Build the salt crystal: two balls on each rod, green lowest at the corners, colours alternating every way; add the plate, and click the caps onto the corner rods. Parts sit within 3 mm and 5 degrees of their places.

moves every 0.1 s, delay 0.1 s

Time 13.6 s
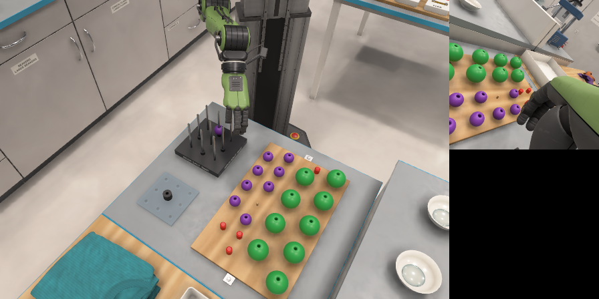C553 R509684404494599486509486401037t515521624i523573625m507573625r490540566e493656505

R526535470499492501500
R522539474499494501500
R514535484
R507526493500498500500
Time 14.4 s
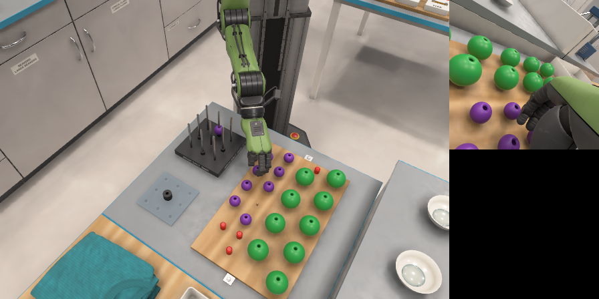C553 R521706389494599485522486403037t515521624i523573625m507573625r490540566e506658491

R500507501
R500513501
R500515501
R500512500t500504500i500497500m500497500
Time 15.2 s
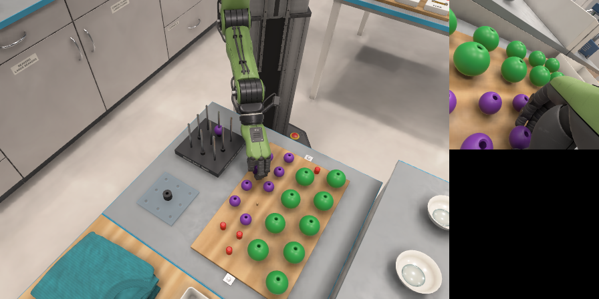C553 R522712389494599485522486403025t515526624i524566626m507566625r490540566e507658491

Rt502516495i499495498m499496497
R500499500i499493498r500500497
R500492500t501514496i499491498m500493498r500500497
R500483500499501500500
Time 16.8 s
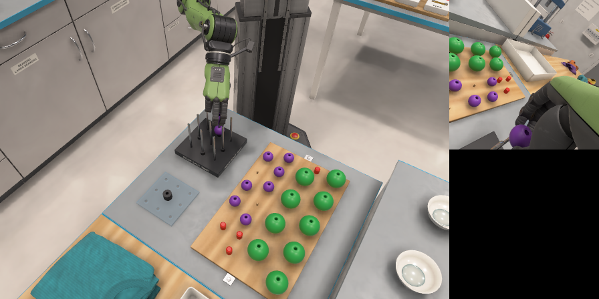C553 R492678411491599486494485401023t515529623i524568625m506566625r490543556e471649509

R470506520
R482508512501501500500
R492506505501500500500
hold
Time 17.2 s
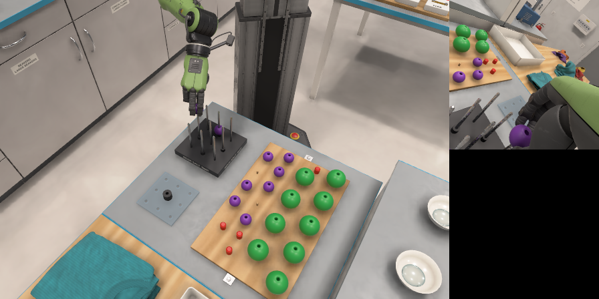C553 R480680419490599486489485402023t515529623i524568625m506566625r490543556e450634515

hold
hold
R500503501500499501500
R501506501500498501500
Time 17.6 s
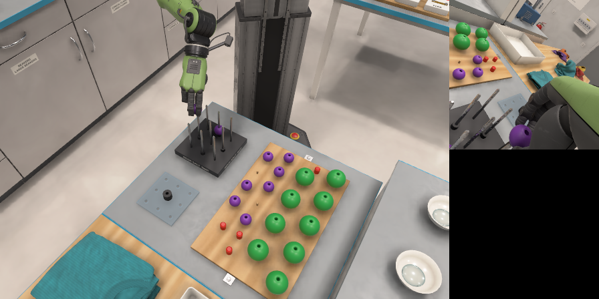C553 R479681420490599487489486402023t515529623i524568625m506566625r490543556e449633515

R501509501500498500500
R501511501500498500500
R500516500500497500500
R500522500500496500500
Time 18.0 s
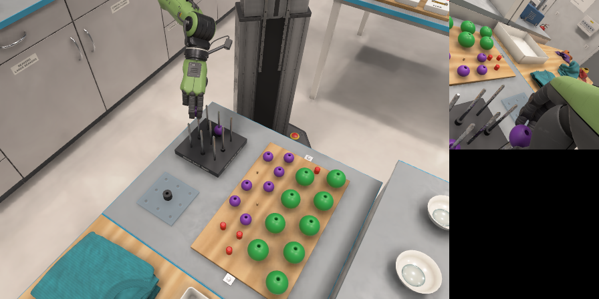C553 R479684420490599487492486401023t515529623i524568625m506566625r490543556e451634517

R500527500500497500500
R500528500500497500500
R500525500
R500519500500498500500t500510498i499493498m500496499
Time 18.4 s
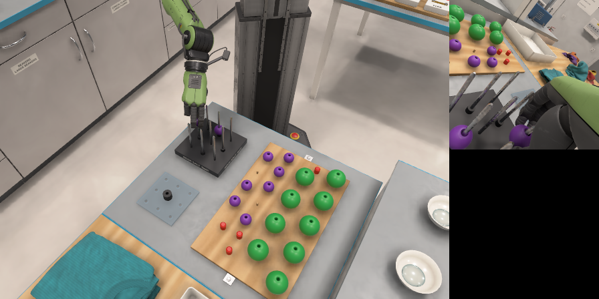C553 R479695420491599487497486401023t515529623i524568625m506566625r490543556e457638519

R500511500t500503499i500498499m500498499
Rt500499500i500501500m500501500
Rt500498500i500502500m500502500
Ri500502500m500502500
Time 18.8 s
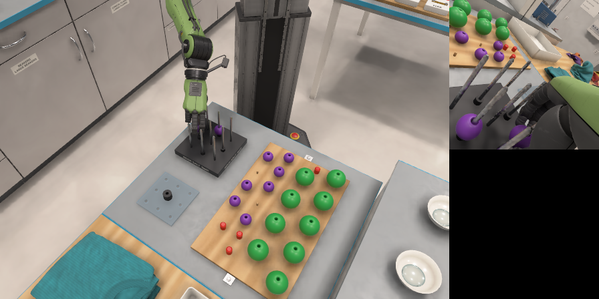C553 R479701420491599486499486401026t515527624i524568625m506567625r490543556e460640519

hold
Ri500501500
Rt500499500m500501500r500499502
Rt500498500r500499505
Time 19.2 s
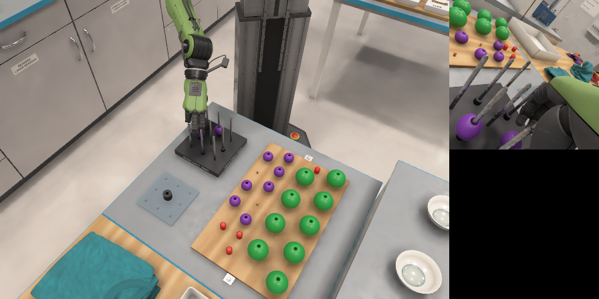C553 R479700420491599486499486401028t515526624i524570625m506569625r490543556e460640519

Rm500502500r500498506
Rt501498500r500498506
R500498500t501498501r500499505
R500489500500501500500m500500501
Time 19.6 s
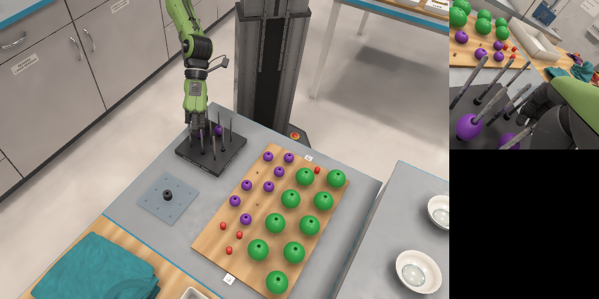C553 R479700420491599486499486401031t515524624i524570625m506571625r490540562e460640519

R500478500500502500500r500500502
R500463499500504500500
R502454497500506501500
R510462482499505503500
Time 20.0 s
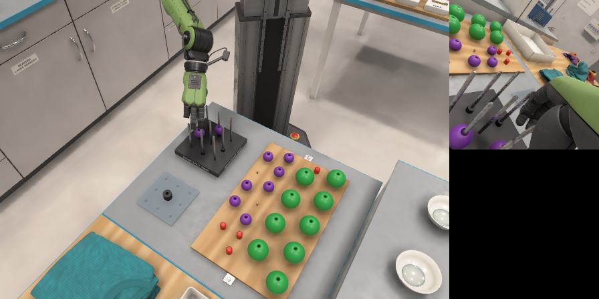C553 R479691420491599487496486401033t515523625i524570625m506571626r490540566e454637518

R518478464499501504500t500498500i500503501m500503500
R524491453500497505500
R526498449501494505500i500502500
R525502449501492505500
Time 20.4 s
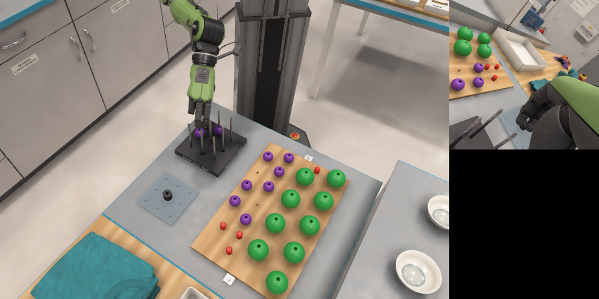C553 R485680407485598486494485401036t515521625i524573626m506573626r490540566e465647506

R524505450501490505500
R524507450501489505500
R524509451501489505500
R524512451501489505500
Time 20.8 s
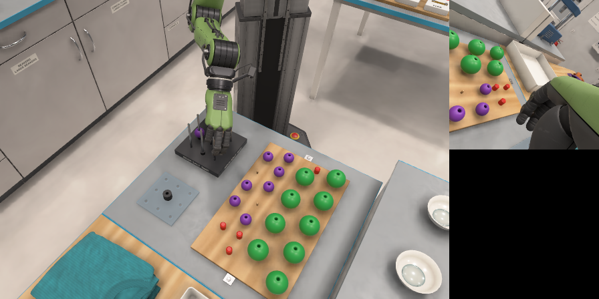C553 R495682386480597486509488401037t515521625i524573625m506574626r490540566e485655486

R524515452501489505500
R523519453501489504500
R521524456500490504500
R519531461500491503500
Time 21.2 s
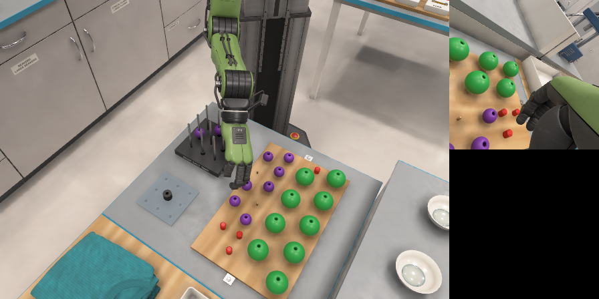C553 R504687367477596485524491403037t515521625i524573625m506574626r490540566e498652467

R516535468500493503500
R510533480500496501500
R504527491499498500500
R500516498
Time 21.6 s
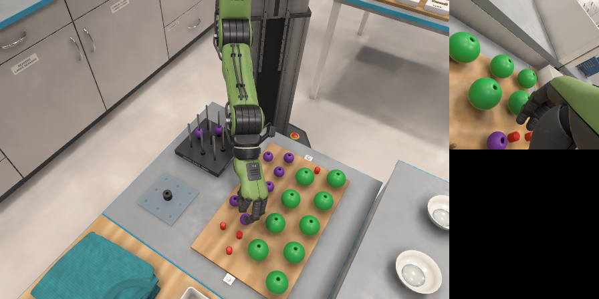C553 R512702351474595483537494407038t515521625i524573625m506574626r490540566e505646452

hold
hold
R501507502
R501513502
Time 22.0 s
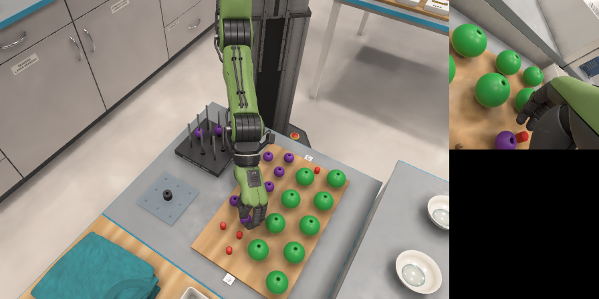C553 R512706350474595482537493407038t515521625i524573625m506574626r490540566e506645451

R501516502501500500500
R500513500t500505500i500496500m500495500
R500508500t500511500i500488500m500488500
R500504500t500506499i499498500m500497499
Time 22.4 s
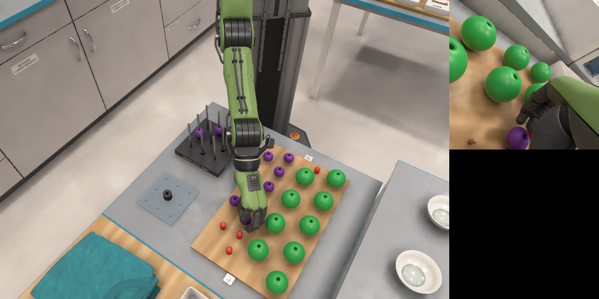C553 R512711351475595483537493407036t515521625i524572625m506573626r490540566e506645450

Rt500503500i499498500m500497500
Rt500506499i499497499m500497499
Rt501511497i499492498m500492498r500501498
R500499501t501517495i499489497m500490496r500500497
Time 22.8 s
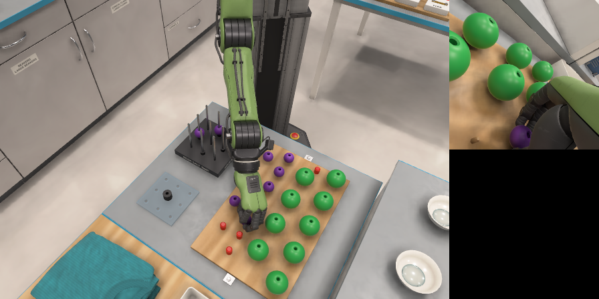C553 R512712351475595483537493407025t515527625i524567625m506567626r490540566e506644449

R500492501t502518495
R500484501i499491498r500500497
R498474508500501500500r500500497
R496467516
